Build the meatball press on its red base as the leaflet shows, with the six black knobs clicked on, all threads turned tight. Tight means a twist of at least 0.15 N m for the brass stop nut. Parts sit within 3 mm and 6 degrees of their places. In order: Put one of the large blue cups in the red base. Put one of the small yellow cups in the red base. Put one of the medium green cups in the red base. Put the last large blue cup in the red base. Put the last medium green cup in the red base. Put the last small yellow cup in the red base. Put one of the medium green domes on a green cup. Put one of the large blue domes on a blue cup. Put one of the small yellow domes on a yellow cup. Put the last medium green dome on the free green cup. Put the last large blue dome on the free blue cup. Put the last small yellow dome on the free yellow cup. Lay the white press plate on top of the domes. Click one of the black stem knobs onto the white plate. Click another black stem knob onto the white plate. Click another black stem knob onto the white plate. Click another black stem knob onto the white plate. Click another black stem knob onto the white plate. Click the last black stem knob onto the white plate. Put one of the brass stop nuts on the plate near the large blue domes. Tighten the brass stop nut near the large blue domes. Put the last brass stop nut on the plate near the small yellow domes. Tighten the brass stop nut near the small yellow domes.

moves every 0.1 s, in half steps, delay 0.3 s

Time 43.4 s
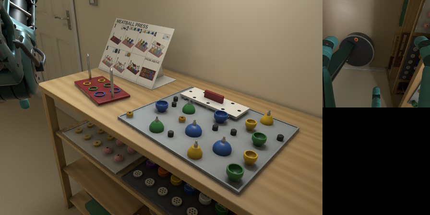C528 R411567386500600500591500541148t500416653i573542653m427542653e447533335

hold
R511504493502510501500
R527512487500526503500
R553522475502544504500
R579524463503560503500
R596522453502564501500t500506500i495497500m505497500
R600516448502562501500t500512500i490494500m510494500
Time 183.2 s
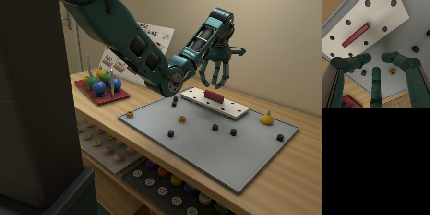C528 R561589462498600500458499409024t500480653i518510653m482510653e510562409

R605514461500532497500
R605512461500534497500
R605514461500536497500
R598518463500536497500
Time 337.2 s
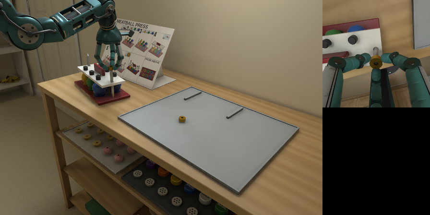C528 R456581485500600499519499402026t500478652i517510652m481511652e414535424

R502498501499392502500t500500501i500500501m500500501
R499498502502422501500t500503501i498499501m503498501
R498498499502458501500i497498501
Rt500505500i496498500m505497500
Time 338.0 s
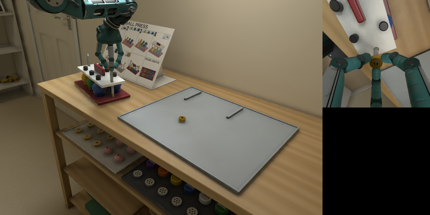C528 R456581485500600500597500474022t500481653i517510653m483510654e426515436

Rt500509496
Ri489494494
R502498501500506500500
R502498501500526500500
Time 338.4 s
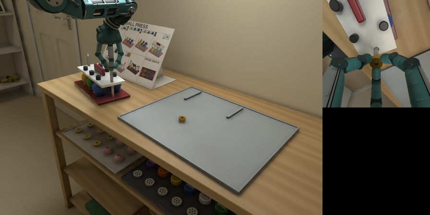C528 R456582485500600500596500474020t500482652i515509652m484509652e425515436

R502498501498566499500t500509496i488493494m512493494
R502500501498598499500t500511495i487492493m514492492
R503498500501610498500t500512494i485491492m516491491
R503498500501612498500t500513494m517490491
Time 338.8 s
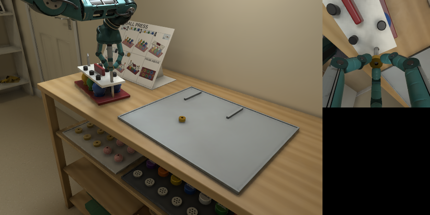C528 R456582485500600499588500453020t500482652i515509652m484509652e423521433

R502500501501612498500
R502500501501612498500i485491491
R500498500501612498500
R502498501501596498500t500508497i490494495m510494495
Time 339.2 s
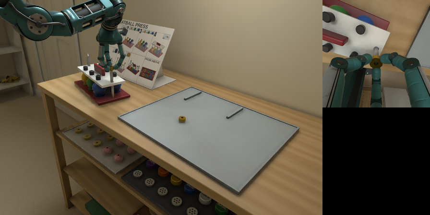C528 R456582485500600499527499404019t500482652i515509652m484509652e414535424

R502498501501560498500t500501499i498499499m502499499
R502498501500510500500t500499500i501500500m499500500
R501500498499448502500t500498500i501500500m499501500
R501502498499404502500t500498500i501501500m499501500
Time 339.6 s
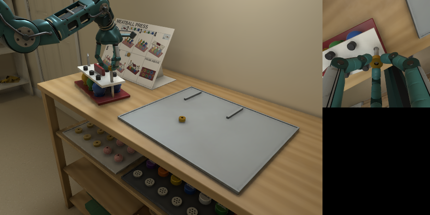C528 R456581485500600500463500407020t500482652i516509652m483510652e406540422

R501502498500386500500t500497500m499501500
R500502500500382500500t500498500i501501500
R497500500502382501500t500499500
R497500500500384503500m500500499
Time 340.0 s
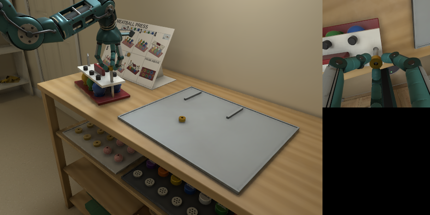C528 R457581485501600499517499401025t500479652i518510652m481511653e412536424

R498498499500388503500i501501500
R499498502500402503500t500503501i497498500m504498500
R499498502499438502500t500499500i496498500
R498498499500472500500t500499500m504498500
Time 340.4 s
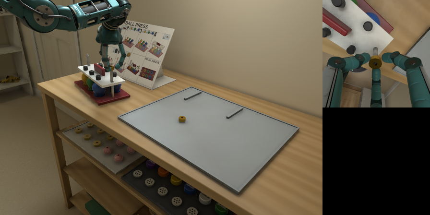C528 R456582485501600500585499447027t500478652i519511652m481511652e422523431

R498500499500496500500t500503499i498499499m503498498
R498500499500520500500t500508498i494497497m508496496
R500500500500562500500t500511496i489494494m512493493
R500500500500596500500t500510496i488493494m513492493
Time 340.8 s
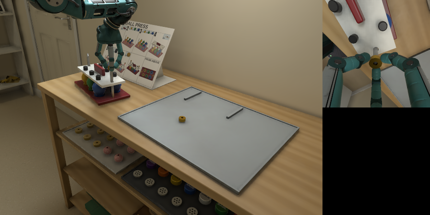C528 R456581485500600500596500473023t500478652i516509653m483510653e425515435

R500500500500610500500i489494494
R500500500500612500500t500511495i487493493m515492492
R500500500500612500500t500513494i485492492m517491491
R499500502501612498500i485492491m517490490
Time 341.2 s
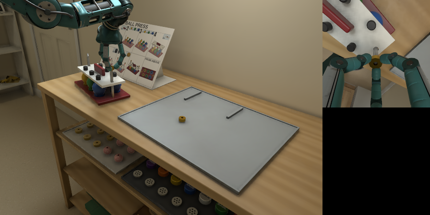C528 R456582485500600499565500424020t500481652i515508652m484510652e419528428

R499498502501612498500
R500498503501600498500t500508496i490494494m511493494
R500498503500564500500t500502499i497499499m503498499
R500498503500516500500t500499500i501500500m499500500
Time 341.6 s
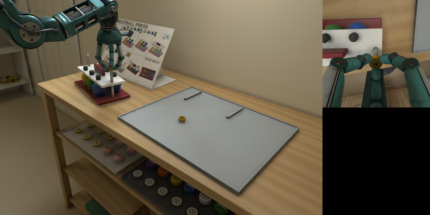C528 R456582485500600500489500401019t500481652i514508652m484509652e409539422

R502500501498454499500t500498500i501500500m499501500
R500502500498406499500t500498500i501500499m499501499
R500502500500386500500t500497500i501500499m498501499
R502500501500384503500t500499500m499501500
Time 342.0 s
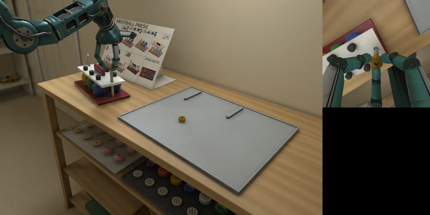C528 R456581485500600500475500403023t500480652i517510652m482510652e407540422

R502498501500386503500
R501498498502386501500t500499501i502501501m499500501
R500498500500388500500t500499500
R500498500500398500500t500502500i499499501m502499500
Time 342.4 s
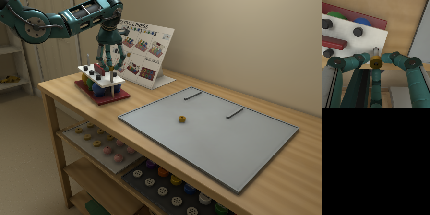C528 R456582485500600499554499416026t500478652i518510651m481511652e417531427

R499498502502432501500t500505500i496498500m504498500
R498500499500468503500m504498500
Rt500502500i496498500m501500500
R500498500500498500500t500503498i495497498m505497497
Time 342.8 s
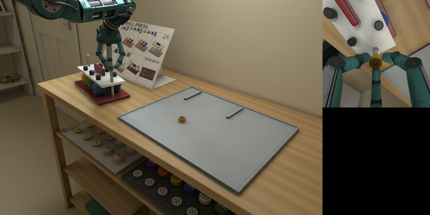C528 R456582485500600500595500470024t500480652i517510652m482511653e425516435

R500500500t500507497i491495495m510494495
Rt500509495i488493493m513493493
Rt500509496m512493494
Ri490494494
R498498499
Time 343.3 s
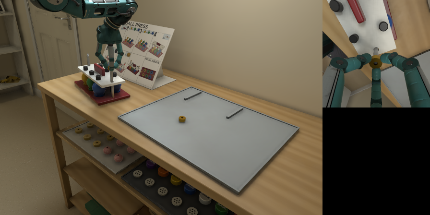C528 R456582485500600500597500474020t500481652i515509652m483510652e426514436

hold
R497500500
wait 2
R498498499500506500500t500510495i487492493m513492493
R498498499498518499500t500512495i485491492m515491492
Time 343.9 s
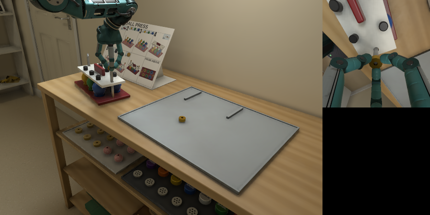C528 R456582485500600500597500474020t500481652i515509652m484509652e426515436

R498500499498552499500t500512494i484491491m516491491
R498500499500588500500
R498500499501608498500i485491491
R497500500501612498500
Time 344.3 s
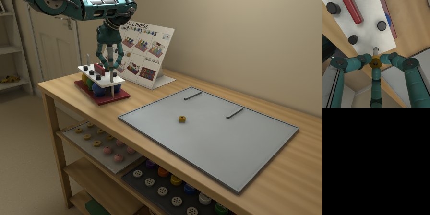C528 R456582485500600499591499458019t500482652i514508651m484509652e424519433

R497500500500614500500
R497500500500614500500
R497500500501612498500
R497498503501606498500t500509496i489493494m512493494
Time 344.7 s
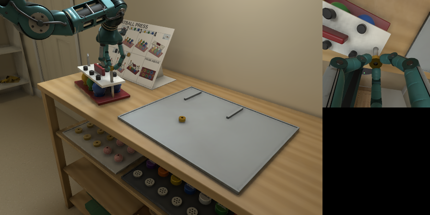C528 R456582485500600499533499406019t500482651i514508651m484509651e414534425

R497498503501572498500t500503499i496498498m504497498
R497500503500528497500t500499500i501500500m499500500
R499500502498466499500t500499500m499501500
R499500502498414499500t500498500i501500500m499501500
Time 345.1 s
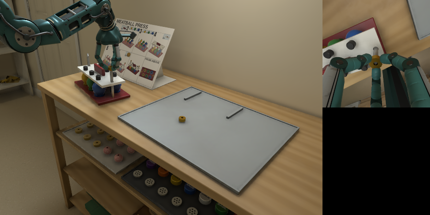C528 R456582485499600500465500406020t500481652i515509652m484509652e407540422

R502500501500388500500m498501500
R502500501502384501500i500500499
R503500500502384501500
R502498501500384500500
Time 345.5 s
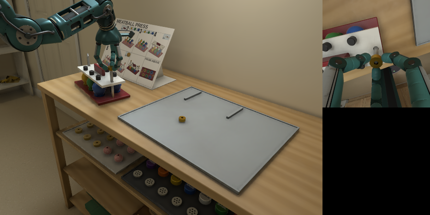C528 R456582485500600499511499401025t500479652i518510653m482510652e411537423

R502498501500384500500i499499499
R500498503502392501500t500502501i499499501m501499501
R500498500502428501500t500504501i498499501m503498501
R498498499500466500500t500504500i497499501
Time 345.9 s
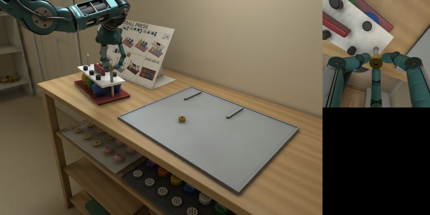C528 R456582485501600499582499443026t500479652i518510651m481511652e421524431

R498500499499494502500i498499500m501499500
R498500499499514502500t500506497i493496496m507496496
R501500498500552500500t500510495i486492492m514492492
R501502498498590499500t500514493i482490489m519489489
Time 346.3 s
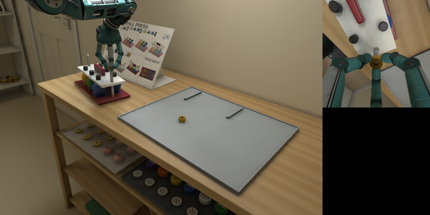C528 R456582485500600500596500473023t500481653i517510653m482510653e425515436

R500500500500610500500i483490490m517490490
R498498499501612498500i484491491
R498500499501612498500
R498500499500612500500
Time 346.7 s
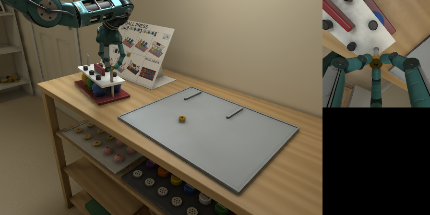C528 R456582485500600499568500426019t500483652i515509651m484509652e419528428

R497498500500612500500
R497498500500604497500t500510496i488493494m512493494
R499498502500572497500t500503499i496497498m504497498
R499498502500528500500t500499500i501500500m499500500
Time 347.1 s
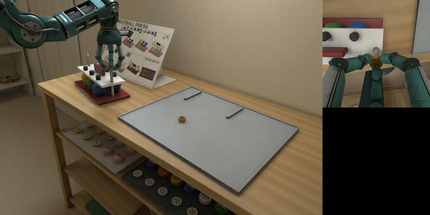C528 R456582485499600500493500400019t500483652i515509652m484509652e410538422

R499500502500466500500t500499500
R500502500498414499500t500498500i501500500m499501500
R501502498498388499500t500498499i501500499m498501499
R500500500500384500500t500498499m498501500
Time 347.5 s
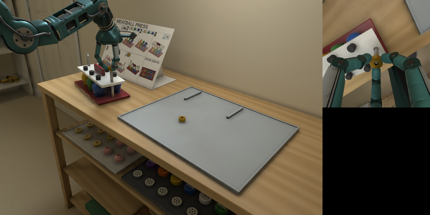C528 R456582485500600500472500404023t500481652i518510652m483510652e407540422

R500498500502384501500
R500498500500386503500t500498500i501501500
R502498501499388502500
R502498501500394500500t500501501i500500501m501499501
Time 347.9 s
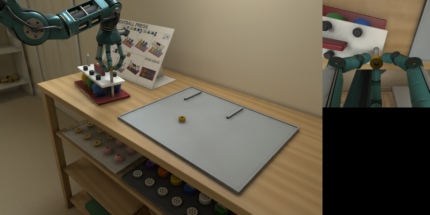C528 R456582485501600500551499414027t500478652i519511652m481511652e416532426

R500498500502426501500t500503501i497498501m503498501
R498498499502462501500t500504500m504498500
R498500499t500505500i496497500m505497500
Rt500501500i498499499m503498499
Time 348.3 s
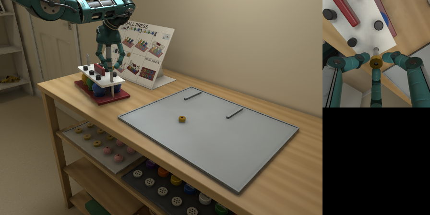C528 R456582485500600500595500469026t500479653i519511652m481511653e425517435

Rt500505497i492495495m509495495
Rt500510495i485491492m515491491
Rt500515492i479488487m521488487
Rt500522488i471483480m529483479
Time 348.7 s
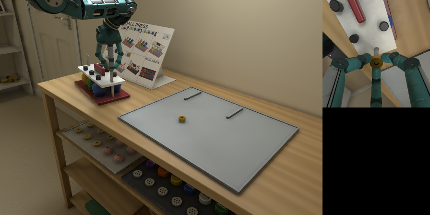C528 R456582485500600501597500474021t500481652i517510653m484509653e425515435

R500498500500502500500t500523487i471483479m530483478
R500498500500524500500
R500498500500548500500
R500498500500562500500
R500498500500566500500
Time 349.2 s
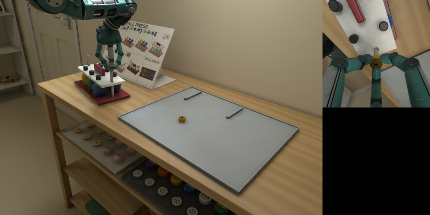C528 R456582485500600500596500472018t500483651i515509652m485509652e425517435

R499498502500566500500
R499498502500566500500
R499498502501566498500
R499498502501564498500
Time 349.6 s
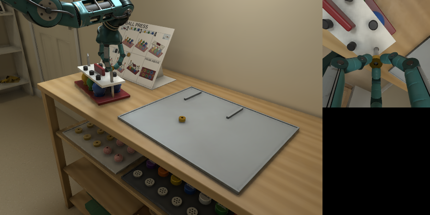C528 R456582485500600500574500433018t500483651i515509652m485509652e420527429

R499498502500566500500
R499498502500566500500
R499498502498566499500
R499498502498566499500
